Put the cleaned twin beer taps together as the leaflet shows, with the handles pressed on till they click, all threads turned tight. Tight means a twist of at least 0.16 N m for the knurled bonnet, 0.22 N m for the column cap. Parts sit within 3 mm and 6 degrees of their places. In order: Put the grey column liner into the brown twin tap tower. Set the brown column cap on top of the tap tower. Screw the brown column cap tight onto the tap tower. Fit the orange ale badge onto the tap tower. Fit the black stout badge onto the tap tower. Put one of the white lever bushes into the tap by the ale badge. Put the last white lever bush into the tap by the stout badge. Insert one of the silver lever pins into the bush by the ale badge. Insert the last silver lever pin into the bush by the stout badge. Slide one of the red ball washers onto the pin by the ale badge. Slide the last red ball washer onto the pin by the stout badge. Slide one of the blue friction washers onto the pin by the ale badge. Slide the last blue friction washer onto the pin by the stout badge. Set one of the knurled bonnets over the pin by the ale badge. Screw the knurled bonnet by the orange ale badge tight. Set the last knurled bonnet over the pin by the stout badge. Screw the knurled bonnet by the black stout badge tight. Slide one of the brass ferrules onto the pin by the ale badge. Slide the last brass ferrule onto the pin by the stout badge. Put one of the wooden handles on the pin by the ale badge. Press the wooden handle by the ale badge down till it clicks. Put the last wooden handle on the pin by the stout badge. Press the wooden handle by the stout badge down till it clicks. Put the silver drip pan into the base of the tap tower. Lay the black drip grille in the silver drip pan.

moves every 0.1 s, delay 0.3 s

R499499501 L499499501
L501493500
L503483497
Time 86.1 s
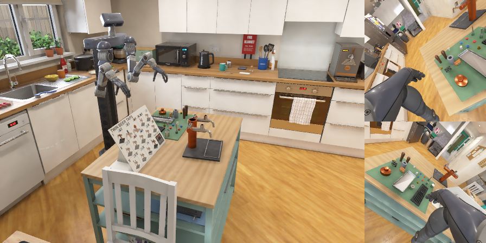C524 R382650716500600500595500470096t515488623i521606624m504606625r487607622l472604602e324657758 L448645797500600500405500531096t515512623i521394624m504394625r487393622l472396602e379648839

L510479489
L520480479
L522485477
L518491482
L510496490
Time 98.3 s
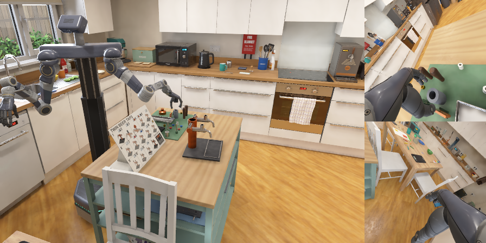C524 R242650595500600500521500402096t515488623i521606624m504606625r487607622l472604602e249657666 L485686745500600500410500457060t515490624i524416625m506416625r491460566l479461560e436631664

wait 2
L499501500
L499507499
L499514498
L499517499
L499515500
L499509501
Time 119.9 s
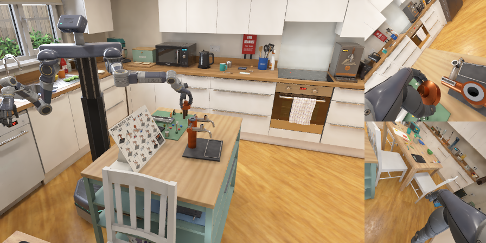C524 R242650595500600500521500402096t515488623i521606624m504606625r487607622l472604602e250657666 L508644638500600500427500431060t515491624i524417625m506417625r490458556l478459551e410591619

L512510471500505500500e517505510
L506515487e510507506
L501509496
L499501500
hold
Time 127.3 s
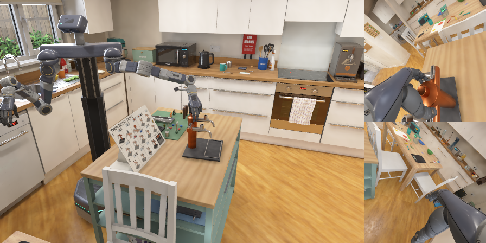C524 R243650595500600500521500402096t515488623i521606624m504606625r487607622l472604602e250657666 L517655618499600500457500590074t515497624i524409626m506409626r490459565l479461559e434580636

L500499502501460500500
L500499501500464499500e474515483
L500500500500466499500
L500499501500466500500
L500499501500466500500
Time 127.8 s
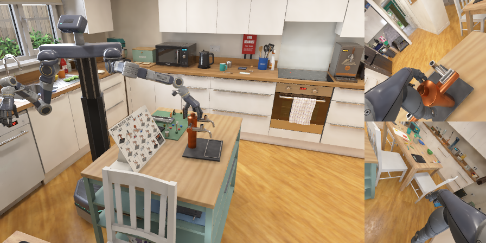C524 R242650595500600500521500402096t515488623i521606624m504606625r487607622l472604602e250657666 L516655619499600500405499531074t515497624i524409626m506409626r490460566l478461560e418583623

L500499501500465500500e498533502
L499500500500462500500
L499500501500463500500
L500500502499477499500
L500500502499492500500
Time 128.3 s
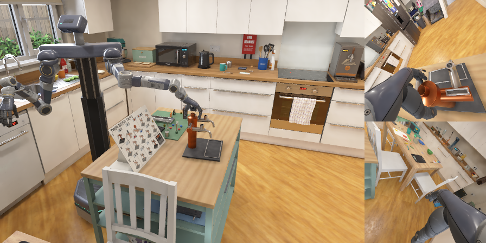C524 R242650595500600500521500402096t515488623i521606624m504606625r487607622l472604602e249657666 L516655618500600500406500467074t515497624i524409626m506409626r490460566l478461560e415598622

hold
hold
hold
L500499501
L501500501
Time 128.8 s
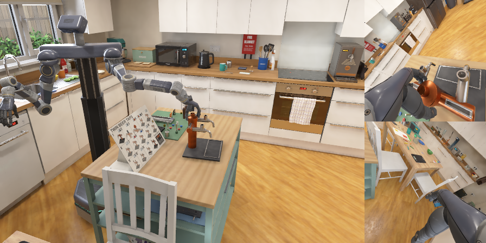C524 R242650595500600500521500402096t515488623i521606624m504606625r487607622l472604602e249657666 L516655619500600500419500441074t515497624i524409626m506409626r490460566l478461560e418600624

hold
hold
hold
Lt500494500i499504500m500505500
hold
Li500504500
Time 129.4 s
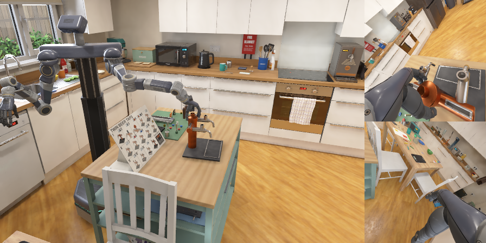C524 R242650595500600500521500402096t515488623i521606624m504606625r487607622l472604602e249657666 L517655619500600499419499442074t515497624i524409626m506409626r490460566l478461560e419600625

Lt500500501i500504500m500505500
Lt500501500i500504500m500505500
Li500504500m500505500
Lt500501500i500504500m500500499
Li500504500
Lt500498500i500499500m500501499
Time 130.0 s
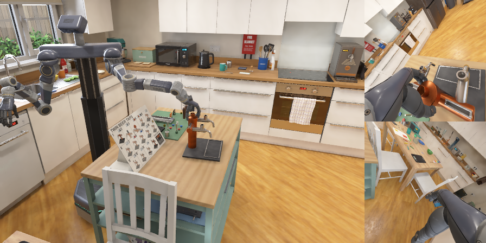C524 R242650595500600500521500402096t515488623i521606624m504606625r487607622l472604602e249657666 L517655619500600500419499442064t515494625i524415626m506416626r490460566l478461560e419600625

Lt500489500i500503500m500506500r500500499l501500499
Lt501481499i499508499m500510499r500500497l501500497
Lt501477498i499512499m500512498
L499499500500504500500r500500497
L499499500500519500500t501478498i499512499m500513498r500500497l501499497e488493492
L499499500500533500500
L499499500500537499500r500500497e488478491
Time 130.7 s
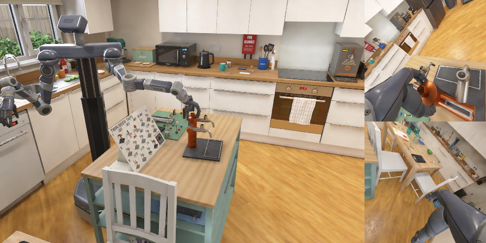C524 R243650595500600500521500402096t515488623i521606624m504606625r487607622l472604602e249657666 L517655619500600500418499442060t515492625i524417625m506417625r490460563l479461557e418600624

L499499500500537500500r500499497l500500498
L499499501500536500500
L499500501500535500500i499511499r500499497l500500498
L498500501500535500500
L499499501500535500500
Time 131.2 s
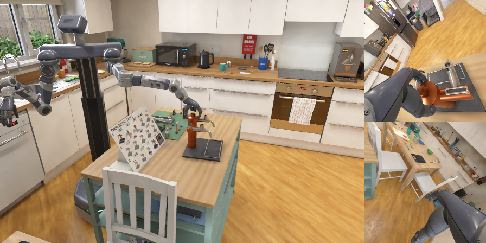C524 R242650595500600500521500402096t515488623i521606624m504606625r487607622l472604602e249657666 L517655618500600500400500499060t515492625i524418625m506417625r490459559l479460553e415588621

L499500501500539500500r499499499l500499499
L499500501500546500500
L499499501500549500500e539503533
L499499501500547500500t501477497r500498499l500499499
L499499501499540500500
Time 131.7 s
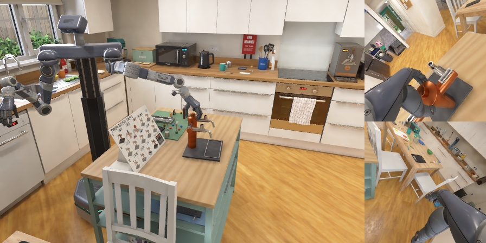C524 R242650595500600500521500402096t515488623i521606624m504606625r487607622l472604602e249657666 L517655618500600500423500564060t515492625i524418625m506418625r490458557l479460552e429581631

L499499501500523500500
L499499501500508500500
hold
hold
Lt500483499i499507499m500508498
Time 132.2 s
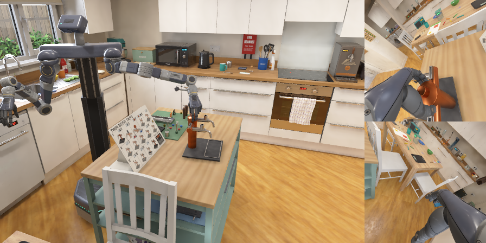C524 R243650595500600500521500402096t515488623i521606624m504606625r487607622l472604602e249657666 L517655618499600500480500598060t516493624i524418625m506418625r490457556l478458550e442585645

Lt500495500i500502500m500502500
Lt500501500i500499500m500499500
Lt500502500i500498500m500498500
Lt500503500i500497500m500497500
Lt500504500i500495500m500495500
Lt500505500i500493500m500493500r500501502l500501501
Lt499502500r500502506l501502505
Lt499500500r500502504l500502504
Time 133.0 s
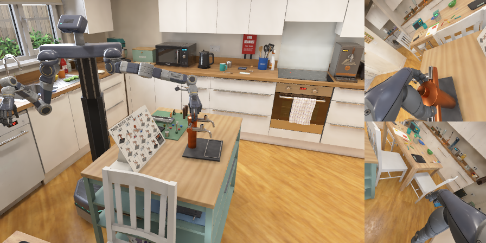C524 R243650595500600500521500402096t515488623i521606624m504606625r487607622l472604602e250657666 L517655618499600500480500598066t516496624i524415625m506415626r490457556l478458550e442585645

Lt499498500r500502506l501501506
Lr500501505
Lr500501505l501500504
L499499501500495499500r500500502l500500502
L499499501500477499500r500500501e481488476
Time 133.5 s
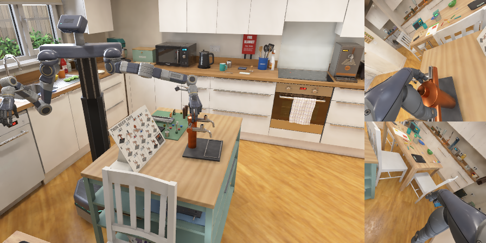C524 R243650595500600500521500402096t515488623i521606624m504606625r487607622l472604602e250657666 L517655618499600500480500598074t515498624i524409625m506409625r490459562l478461556e442585645

L499499500500460500500r500500501l500500501
L498499500500453500500e463488464
L498498501500450500500
L499498502500454499500
L500499502501461499500e470512479
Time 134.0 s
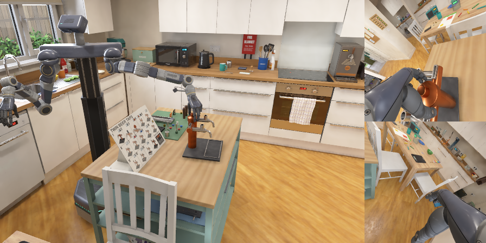C524 R243650595500600500521500402096t515488623i521606624m504606625r487607622l472604602e250657666 L517656618500600500435500576074t515498624i524409625m506409625r490460566l478461559e430580632

L500499501500465500500
L500500501500466500500
L500500501501466500500
L500499500500466500500
L500499501500463499500
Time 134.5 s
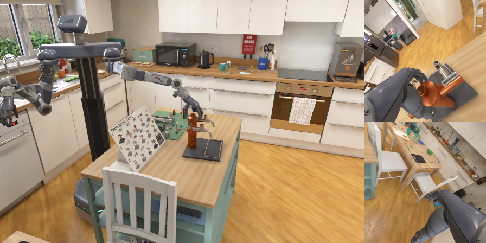C524 R242650595500600500521500402096t515488623i521606624m504606625r487607622l472604602e250657666 L517655619500600499401500516074t515498624i524409625m506409625r490460566l478461560e415588621

L499499501500460500500
L499500502499465500500
L500500502499481499500
hold
L499499501500499500500
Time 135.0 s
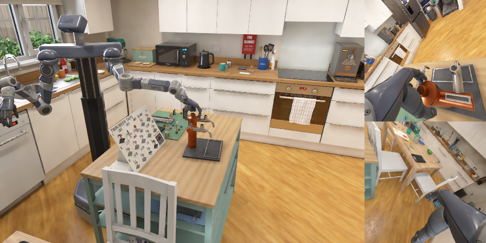C524 R242650595500600500521500402096t515488623i521606624m504606625r487607622l472604602e250657666 L517655618500600501413500450074t515498624i524409625m506409625r490460566l479461560e417600624

hold
hold
L500499501t500495500i500505500m500505500
hold
Lt500495500i500505500m500505500
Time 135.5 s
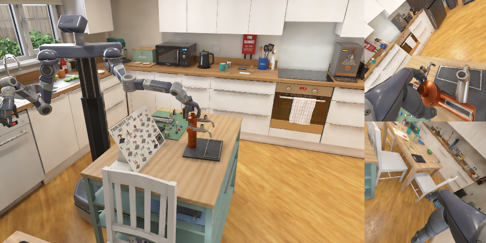C524 R242650595500600500521500402096t515488623i521606624m504606625r487607622l472604602e250657666 L517655618501600501419501441074t515498624i524409625m506409625r490460566l479461560e418600625

Lt500495500i500505500m500505500
Lt500501500i500505500m500505500
Lt500501500i500505500m500505500
Lt500493500i500502500m500503499r500500499
Lt501483499i499505500m500505499r500500497l500500498
Lt501475497i499508499m500508498l501500497
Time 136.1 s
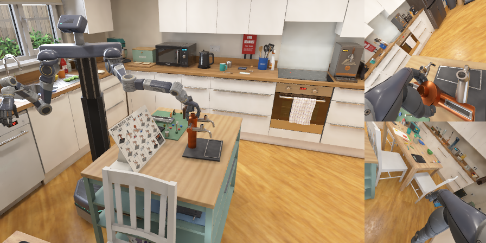C524 R242650595500600500521500402096t515488623i521606624m504606625r487607622l472604602e250657666 L517655619501600500419501441063t515494624i524417625m506416626r490460566l479461560e419600625

Li499509499m500510498r500500497
L500499501500507500500t501476497i499512499m500512498r500500497l501499497
L500499501499522501500t501477497m500513498r500500497
L499499501499535500500r500500497l500500498
L499499501500538499500m500512498r500500497l500500498
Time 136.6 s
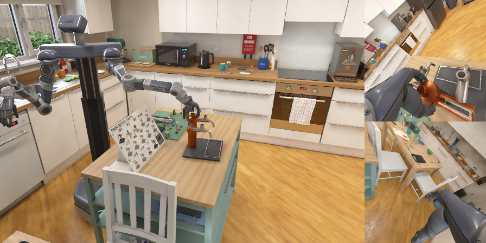C524 R242650595500600500521500402096t515488623i521606624m504606625r487607622l472604602e250657666 L517656618501600500418501442060t515491624i524416625m506416625r490460563l479461557e418600624

L499499501500536500500e498476496
Re498500499 L499499501500535500500r500499497l500499498
L499499501501536500500e514482506
L500499501501537500500e516503509
L500499501500539500500r500499499l500499498e518514512
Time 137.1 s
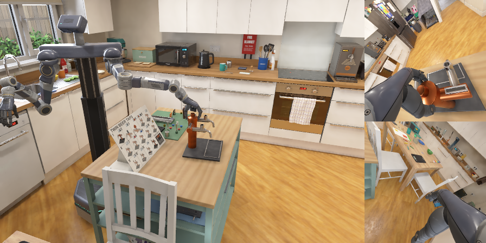C524 R242650595500600500521500402096t515488623i521606624m504606625r487607622l472604602e249657666 L517656618500600499400500501059t515491624i524417625m506416625r490460559l479460554e414590621

L499499501500544500500
L499499500500549500500
L500499500500550501500r499499499
L500499501500549501500
L499499502499534500500
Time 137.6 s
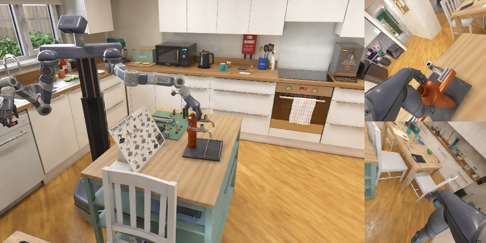C524 R242650595500600500521500402096t515488623i521606624m504606625r487607622l472604602e249657666 L517656618500600500428500570059t515491624i524417625m506417625r490458557l478458551e428592630

L499499501500514500500
hold
L498498501t497476497m500510498r500499500
L499499501500500500500
hold
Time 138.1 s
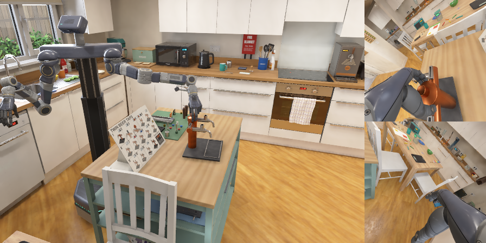C524 R243650595500600500521500402096t515488623i521606624m504606625r487607622l472604602e249657666 L517656618500600500480500598059t517492624i524418625m506418625r490458556l478458551e440594643

Lt498478497i499509499m500509498
Lt499490500i500504500m500504500
Lt500501500i500499500m500499500
Lt500502500i500498500m500498500
Lt500503500i500497500m500497500
Lt500503500i500496500m500496500
Lt499505500i500493500m500494500r500501502l500501501
